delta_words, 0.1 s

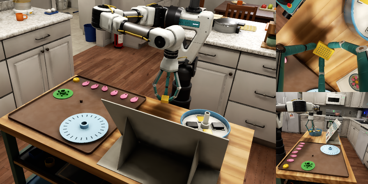R 157 614 1025, -1 100 0, -17 0 -98, 34, tips 0 -22 198, 21 11 199, -22 11 199. Base. Camera 728, 3 50 87, 100 -5 0

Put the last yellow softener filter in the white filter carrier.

R right 78 up 15 near 33 ccw 7 close 15t500505499i487496497m513495497 B500500500
